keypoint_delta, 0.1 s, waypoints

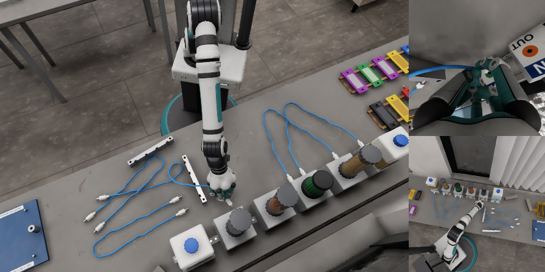R 81 1047 243, 19 86 -47, 32 -50 -80, 22, tips 0 25 107, 10 -5 144, -15 -19 79, 4 -7 126, -8 -1 143. Base. Camera 1097, 0 90 43, 100 0 0

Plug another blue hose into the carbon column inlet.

R499499499496503505501495492t500503494i487504492m503502514r508491484l514500491 B500500500
